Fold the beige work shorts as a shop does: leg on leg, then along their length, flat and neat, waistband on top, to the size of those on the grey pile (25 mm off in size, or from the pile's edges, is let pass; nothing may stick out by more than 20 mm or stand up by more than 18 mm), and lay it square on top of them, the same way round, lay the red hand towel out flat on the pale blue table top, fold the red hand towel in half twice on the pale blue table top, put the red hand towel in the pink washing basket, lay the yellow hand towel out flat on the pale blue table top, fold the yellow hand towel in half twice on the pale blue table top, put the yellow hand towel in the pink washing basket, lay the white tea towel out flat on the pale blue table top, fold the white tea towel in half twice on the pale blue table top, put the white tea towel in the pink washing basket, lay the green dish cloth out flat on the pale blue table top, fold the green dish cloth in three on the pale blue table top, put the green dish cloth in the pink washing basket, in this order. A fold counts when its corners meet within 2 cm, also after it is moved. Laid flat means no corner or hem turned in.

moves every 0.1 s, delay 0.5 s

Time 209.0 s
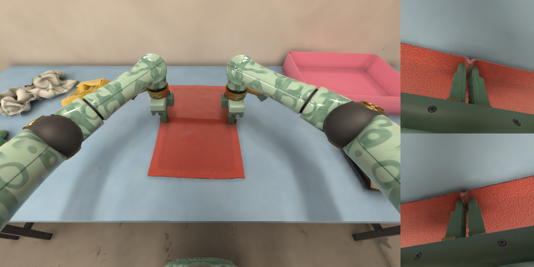C552 R527620358500600500499500400006e572561301 L466621359500600500501500600006e425568299 E500552

hold
R500502500
hold
hold
hold
hold
R500503499
hold
hold
hold
R500502500
hold
hold
hold
R500503499
hold
hold
R500502500
hold
hold
R500503499
hold
hold
hold
hold
hold
hold
hold
hold
R500502500
hold
hold
R500503499
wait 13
R500495500 L500494499
R500487500 L500486499
R500475501501499500500 L500475499501500501500
R500467501502499500500 L500467499502500501500
R500464501504499500500 L500464499504499500500
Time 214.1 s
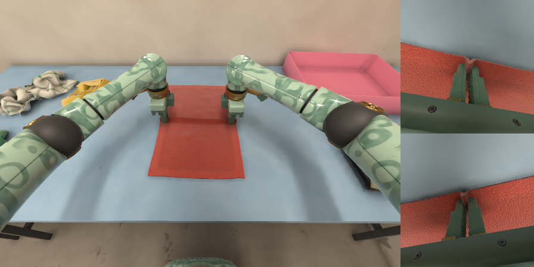C552 R527620358500600500499500400006e572561301 L466621359500600500501500600006e425568299 E500552

R499464502506498500500 L499464499506498500500
R499464503507498500500 L499464499507499500500
R498463502508499500500 L499463499508499500500
R498464502508499500500 L499463498508498500500
R498464502507498500500 L498464498507498501500
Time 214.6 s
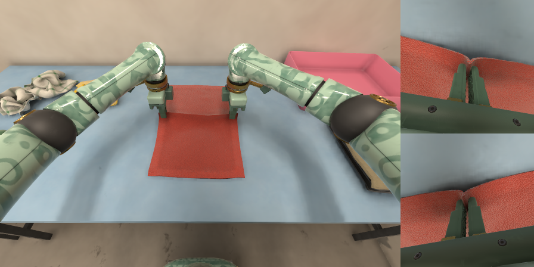C552 R527610358500600502499502400006e574557302 L466612358499600502501498600006e423564299 E500552

R498465502507498500500 L497465499507499501500
R497466503508498500500 L498465499508499500500
R495466504509496501500 L497465498509496500500
R494465506510494502500 L495465497510494501500
R491463511512492502500 L492464497512492502500
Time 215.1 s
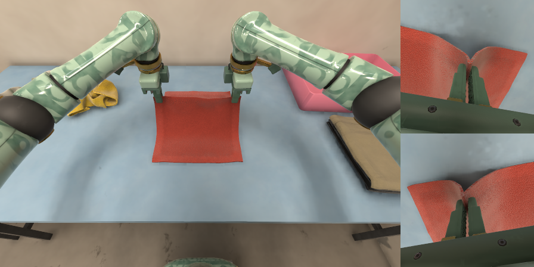C552 R526589359500599516502516401006e580546303 L466590358499599516498484599006e415554300 E500552

R487463515513491502500 L491463497513491503500e491480498
R484465519513490502500 L488464497513490503500e491481497
R483470522513490503500 L487468497513490502500
R482477523513490503500 L486476498513490502500
R479485523513490503500 L486485499512490503500
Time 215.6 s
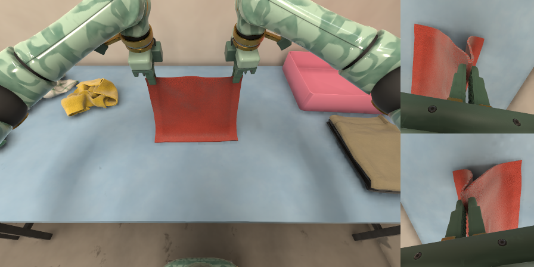C552 R524571361496595532509532406005e581539302 L464572357496595532491467594006e409544300 E500552

R476494524512489504500 L485493501511489504500
R472500526510488505500 L483497503510488505500
R468503529510488505500 L481501503509488506500
R465504531510488506500 L480502503509489506500
R464505530510488506500 L480503503510489506500
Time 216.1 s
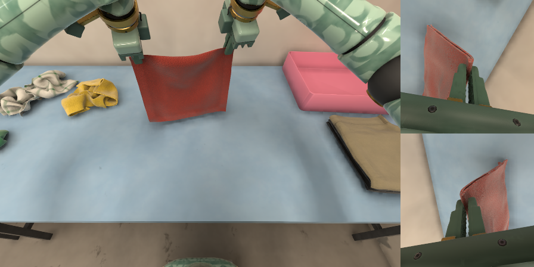C552 R515555373485584551523554419005e576538304 L457556356485584552477445581006e404536297 E500552

R466507528510488506500 L482505503510488505500
R472508523510488506500 L485506503509488505500
R479510517509489505500 L489508502509489505500
R489517507507492504500 L495515499507492504500e504498502
R497523500505495503500 L500522497504495503500e503501502
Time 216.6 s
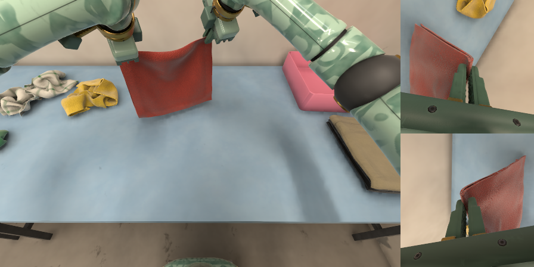C552 R499555388466572560533570436006e562542306 L447556358465571561468430563006e401534296 E500552

R504527494 L504525493
R509526489500499500500 L509526489499500500500
R514519481499500499500 L515519482498500498500
R520512475498500498500 L521512475498500497500e511483504
R524509471497500498500 L524508471497500497500e516476505
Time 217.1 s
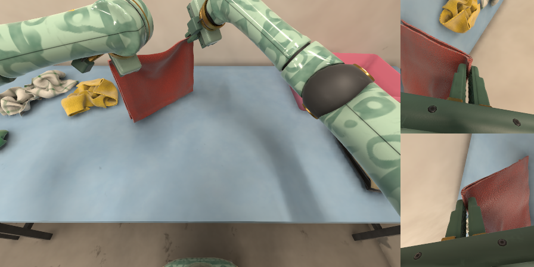C552 R488561397449559562537580454006e557549305 L441562359449558563464419546006e402534297 E500552

R525509470496500498500 L525508470497500498500e519474505
R523512472496500497500 L523512472496500497500e521479505
R521514475496500497500 L521515475496500497500e520487505
R519519476496500497500 L519519477496500497500
R518521477496500497500 L518521478496500497500
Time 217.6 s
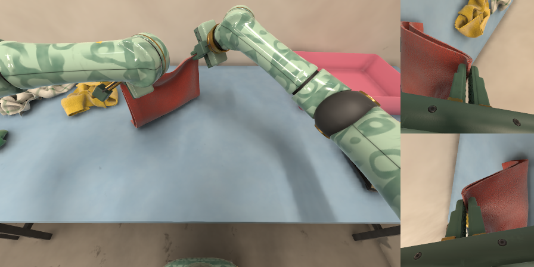C552 R495572388449560562539580454006e572559302 L449573350450560562462420547006e407530298 E500552

R518523477496500497500 L518523478496499497500
R518524478496499497500 L518523478497500497500
R518524478496499497500 L518524478497500497500
R518524478496500497500 L518524478496500497500
R518523478496500497500 L518524478496500497500e516515505
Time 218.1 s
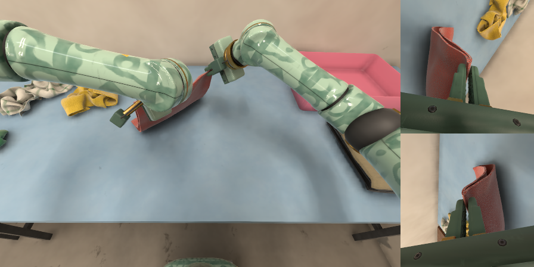C552 R507580374453567558542575448006e586564296 L460581336452566558459425552006e417524301 E500552

R519522477496500497500 L518522477496500496500
R518522477496500497500 L518522477496500496500
R518521477496500496500 L519522477496500496500
R518521477495500496500 L519523478495500497500
R518521477495500496500 L518522478495500497500e516519501
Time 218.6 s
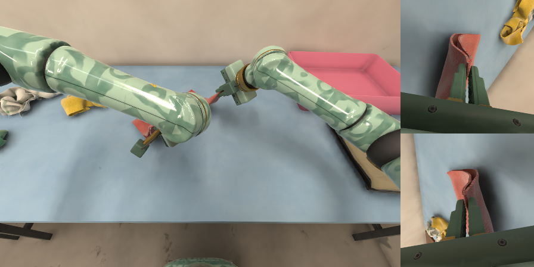C552 R516593363456573553546569444006e596569289 L469594324456572553455431556006e427529304 E500552

R519521477496500497500 L518521477496500496500
R520520476496500497500 L519520476496500496500
R520519476496500497500 L519519476496500497500
R519517477496500497500 L519518477497500497500
R515514480497499498500 L516514481498500497500
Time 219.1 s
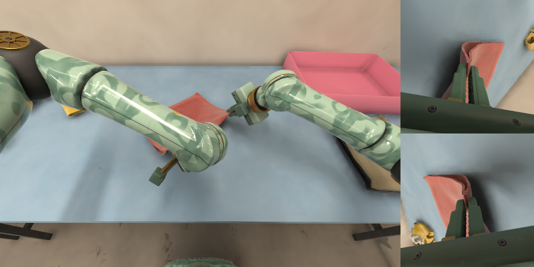C552 R525603352461578548550562439006e604571283 L478604314460578548451437561006e434535305 E500552

R511509485498499498500 L511510485498500498500e510513498
R506505492 L506505492
hold
R500500499499500500500
hold
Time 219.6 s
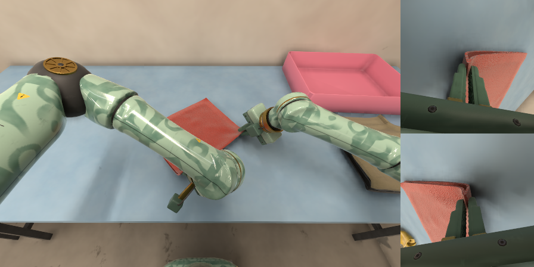C552 R536615339466584542553554435006e614572272 L489616300465584542447445565006e446545305 E500552

hold
hold
hold
hold
L499500500
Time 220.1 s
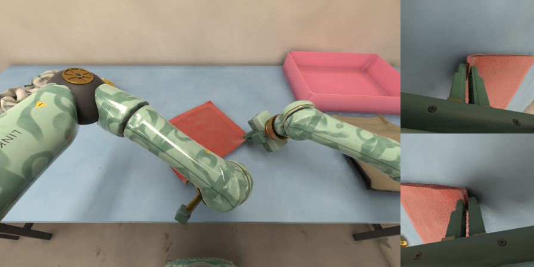C552 R538617336466585540554553434006e615571271 L491618298466585541446447565006e448547304 E500552

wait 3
R500497499497500497507 L501497498496501496507
R501495498493501493520 L503495497492501493520
R501495497491501492500 L502496497491500492500
R502496497491501492513 L502498496491500492513
R503498496491500493500 L503498495491500492500
R503498496492500493513 L503499496491500493513
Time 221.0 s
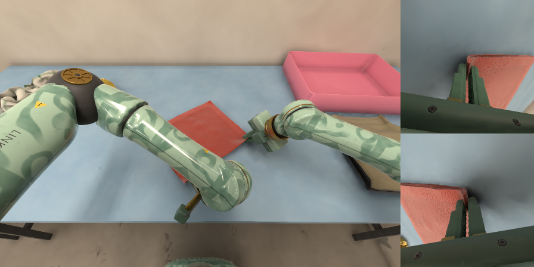C552 R538617336467585540554552434006e614571272 L491618298466585540446447566006e445547305 E500552

R503499496492500493500 L503500496492500493500
R504499496492500493513 L504500495492500493513
R504500494491500493500 L504500495492500493500
R504499495492500493500 L503500495492500494500
R502499497 L502500496495500496500
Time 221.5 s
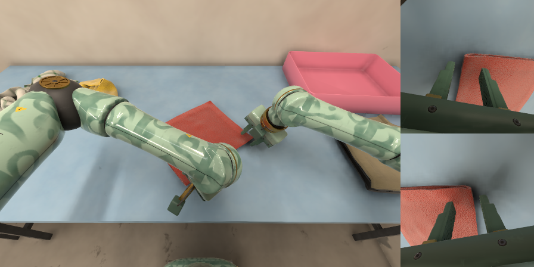C552 R539615334479594526560533427051e610567280 L492616296480595525440467573051e435552304 E500552

hold
hold
hold
R500490499498500499500 L500490499499500499500
R501479499497501498500 L500480499498500498500e496489502
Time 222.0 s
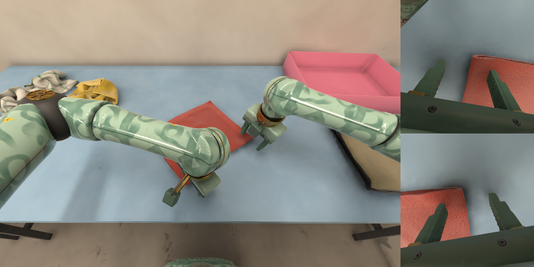C552 R541615332491599512563515423065e606563285 L494616293491599511438486577065e428557302 E500552

R501471500497503497500 L499471501497502498500e494484502
R501468499496506498500 L497468502496506498500e492482502
R504468498496510498500 L492469506497511498500e486484500
R507472496497514498500 L487472510498514499500
R509474495498516499500 L480475516498515500500
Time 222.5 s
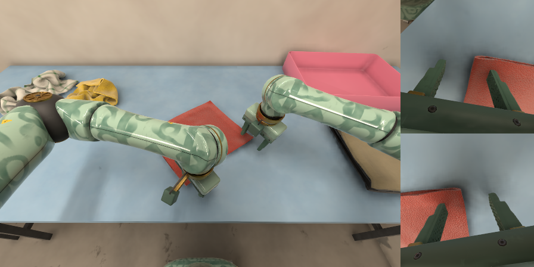C552 R541612332492599510563513423065e605560286 L495614293493599510437488577065e427555303 E500552

R511476493498516499500 L476477520497516500500
R513479492498516499500 L473479523497516499500
R513480491498516499500 L472480526498516499500
R511482490498516499500 L473482528498516499500e477501491
R509483490498516499500 L475484528498516500500e484502493
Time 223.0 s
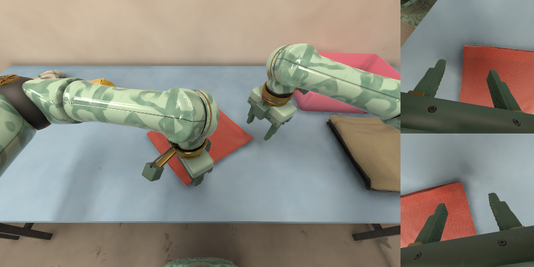C552 R544597331497600505549506413065e606549289 L490598297497600505451494587065e419547302 E500552

R507485490498516499500 L478486528498516500500
R503486490499516499500 L482486528499516500500
R500488490499516499500 L485487529500516500500
R497488490500516500500 L487488530500516500500
R495489490500516500500 L488489531500516500500
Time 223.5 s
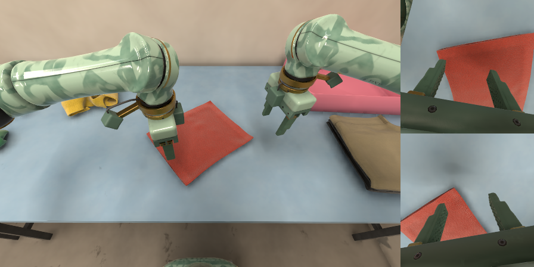C552 R550587326499600502521502402065e611539286 L476588311500600501479499598065e405546298 E500552

R494489489500516500500 L489489532501516500500
R491489488500516500500 L489490534501516500500e509496504
R489490488500516500500 L490491536501516500500e512496506
R487491487500516500500 L491492538501516500500e515494507
R486493487500516500500 L492493540501516500500e520495508
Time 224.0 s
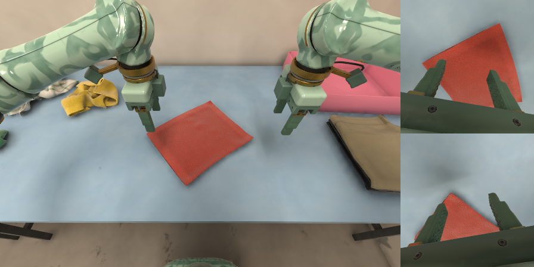C552 R550580321500600500491500400065e612532285 L468581327500600499508501600065e404545297 E500552

R484493486500516500500 L493493541501516500500e526495509
R483495485500515500500 L495495539501516500500e529494509
R485496488500512501500 L497496533501513500500e528494508
R489498492500509501500 L498498525501509500500
R494499495500505500500 L499499513501505500500
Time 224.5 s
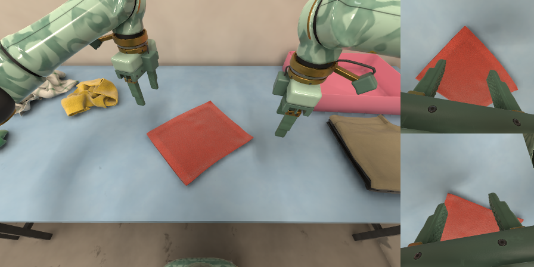C552 R546575315500600500464500407065e611526285 L463577344500600499535501594065e409543300 E500552

R497499497
L501499500
hold
R500500500 L502500500
R493503502500502500500 L507504499501501501500
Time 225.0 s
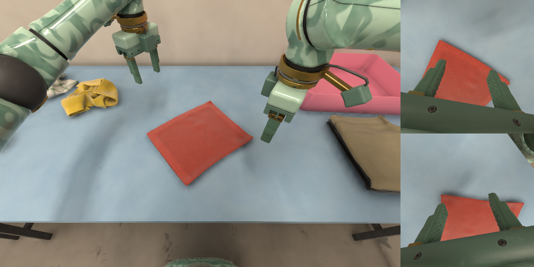C552 R537573309500600499442500419065e606520287 L460575363500600499558501582065e424540304 E500552

R485508505500503500500 L513508498501503501500
R478514508501505500500 L521514498500506500500
R473518509501507501497 L525518498500508500497
R472521509501508501500 L527521497500508500500
R474522509500508500500 L525522497501508500500
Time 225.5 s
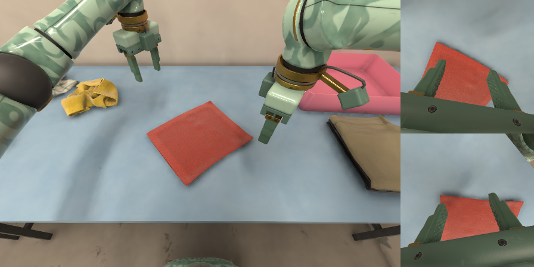C552 R537573309500600499441500419065e605520288 L460575364500600500558500581065e425541304 E500552

R477523509501508500500 L521524497501508500500
R480525508501508501500 L518525497500508500500
R484526507501508501500 L515526496500508500500
R488526506501508501500 L512526496501507500500
R490527505501506501500 L509527496501506500500
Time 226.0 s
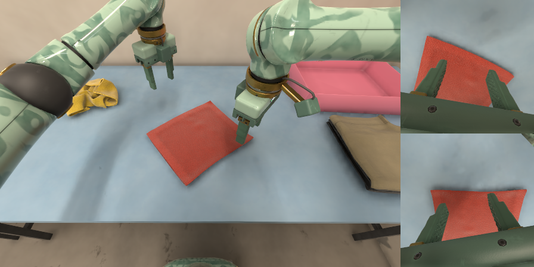C552 R524582313500600500432500426062e592524297 L472584363499600500568500574062e433547305 E500552

R493529504500504500500 L506528496500504500500
R495531504500502500500 L504531496
R496531504 L503531496
R498526502 L502526496
R499518501 L501519497
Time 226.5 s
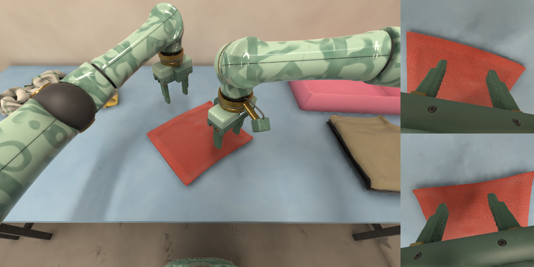C552 R516594317500600500423500436062e585530301 L480596361499600501577500564062e438554304 E500552

R500509500 L501510498
hold
R500500500 L500499499
hold
R500500499
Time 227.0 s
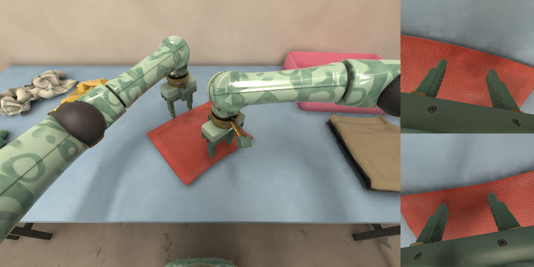C552 R513611320500600500421500439062e581542302 L483613360500600501579500561062e439563301 E500552

R499504498 L500504499
R498509498 L500509499
R498512498 L500511499499500500500
R498512498 L501510499
R499507498 L501506499
